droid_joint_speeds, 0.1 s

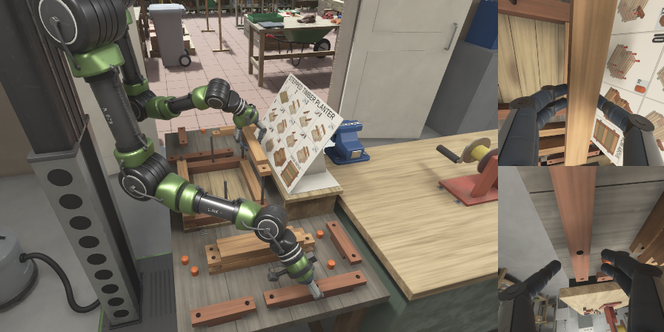R joints 34 3 84 -21 -47 -105, 526 -496 893, 49 8 -87, -3 100 7, 59, tips 0 -38 145, 12 38 147, -12 37 147. L joints -38 -1 115 -31 -71 -143, 484 -1 1040, 22 0 -98, 98 1 22, 33, tips 0 25 144, 12 -26 146, -12 -26 146. Torso joints 775. Base. Camera 230 -921 1626, 21 78 -59, 97 -25 1

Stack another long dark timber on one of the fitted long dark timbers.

[-0.01, 0.06, -0.37, -0.13, 0.29, 0.18, 0.61, 0.000, 0.000, 0.000, 0.000, 0.000, 0.000, 0.000, 0.000, 0.000, 0.02, -0.03, -0.10, -0.01, 0.12, 0.05, 0.85, 0.000, 0.000, 0.000, 0.000, 0.000, 0.000, 0.000, 0.000, 0.000, 0.000, 0.000, 0.000, 0.00]
